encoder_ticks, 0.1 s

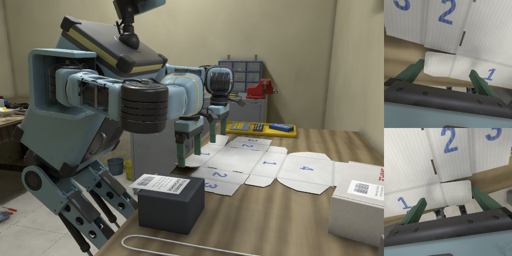R joints 118 35 -90 128 -95 91 -77, 383 -110 35, 1 0 -100, -17 -99 0, 110. L joints 116 42 -86 122 86 -91 71, 428 148 36, -1 -2 -100, -16 -99 2, 110. Torso joints 313. Base. Camera 617 -1002 353, -24 94 -24, 97 25 0
3395,2446,1026,3505,966,3078,1167,110,3367,2520,1069,3433,3022,1013,2851,110,313,0,0,2048

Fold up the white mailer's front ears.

3402,2463,1074,3517,988,3042,1158,104,3371,2529,1115,3436,3076,1039,2839,104,313,0,0,2048
